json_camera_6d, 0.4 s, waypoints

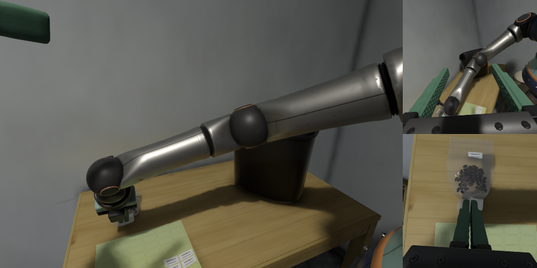R -205 220 557, -15 63 76, 95 -12 29, 2. L -138 -80 148, 62 -13 78, 76 34 -55, 80. Camera 433, -2 -93 -36
{"right": {"position": [-0.205, 0.220, 0.557], "rotation": [-0.280, -0.765, 0.580, 0.948, -0.125, 0.294], "gripper": 0.002}, "left": {"position": [-0.138, -0.080, 0.148], "rotation": [0.193, -0.931, -0.309, 0.763, 0.340, -0.550], "gripper": 0.080}}

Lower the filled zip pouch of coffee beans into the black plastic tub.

{"right": {"position": [-0.188, 0.158, 0.521], "rotation": [-0.292, -0.712, 0.639, 0.948, -0.126, 0.294], "gripper": 0.004}, "left": {"position": [-0.138, -0.080, 0.148], "rotation": [0.193, -0.931, -0.309, 0.763, 0.340, -0.550], "gripper": 0.080}}
